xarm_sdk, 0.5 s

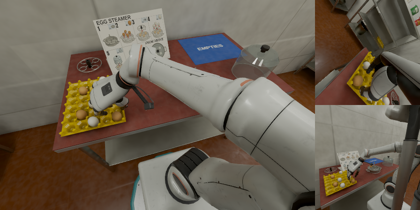R 375 233 93, 33 3 -94, -11 99 0, 33, tips 21 29 176, 22 104 178, 9 62 105, -14 58 93, -30 56 84. Base. Camera 11 137 566, 58 -16 -80, -27 -96 0
arm.set_servo_cartesian([375.2, 232.8, 93.4, -180.0, 19.1, -174.0])
arm.set_gripper_position(205)
arm.move_thumb(21.1, 28.8, 176.4)
arm.move_index(21.6, 104.5, 178.0)
arm.move_middle(9.1, 61.6, 105.0)
arm.move_ring(-14.0, 57.5, 93.2)
arm.move_little(-30.3, 55.6, 84.3)
base.move(0.0, 0.0, 0.0)

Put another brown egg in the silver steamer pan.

arm.set_servo_cartesian([374.6, 232.7, 57.9, -180.1, 18.7, -174.0])
arm.set_gripper_position(176)
arm.move_thumb(21.1, 33.8, 176.4)
arm.move_index(21.6, 99.4, 178.0)
arm.move_middle(9.0, 61.9, 104.8)
arm.move_ring(-14.0, 57.6, 92.8)
arm.move_little(-29.9, 55.6, 84.2)
